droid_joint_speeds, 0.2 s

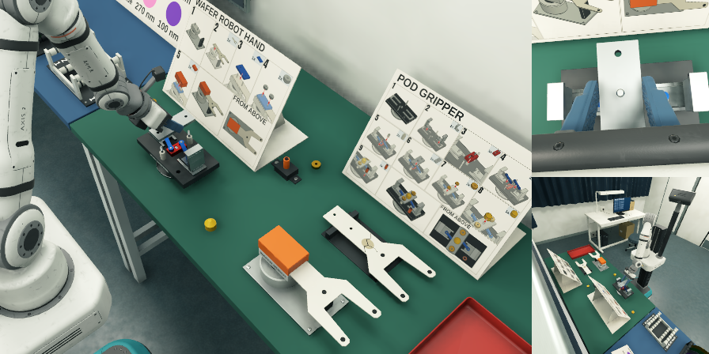R joints -30 28 132 54 -21 154, 524 196 143, 59 1 -81, 1 -100 -1, 43. Torso joints 605. Base. Camera 24 -737 1142, 42 49 -76, 75 -66 0

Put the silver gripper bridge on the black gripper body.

[0.05, 0.22, -0.01, -0.37, -0.07, 0.36, 0.69, 0.000, 0.000, 0.000, 0.00]
